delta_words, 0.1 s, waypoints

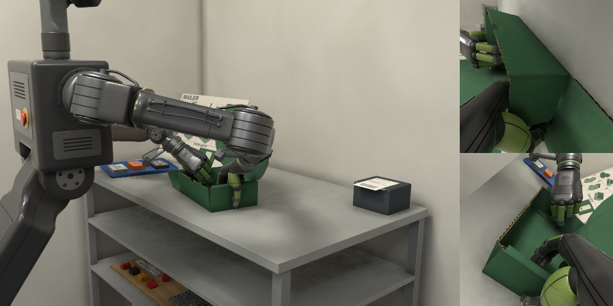R -1 417 1354, -5 99 10, -49 -11 87, 48, tips 15 14 124, 24 78 125, 6 77 125, -10 42 67, -21 39 60. L -75 418 1551, 57 72 39, -48 -9 87, 0, tips 14 -36 123, 20 -48 124, 6 -49 123, -10 -43 56, -22 -42 51. Base. Camera 442, 0 20 98, 100 0 0

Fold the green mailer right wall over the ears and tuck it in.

R left 1 up 7 near 5 tipaway 2 cw 2 tipleft 1 close 43t502531493i499486498m499487497r500500497l501500497 L left 1 down 3 away 2 tipleft 1 open 1t507472487i499513493m499513492r501501500l501501501 B500500500
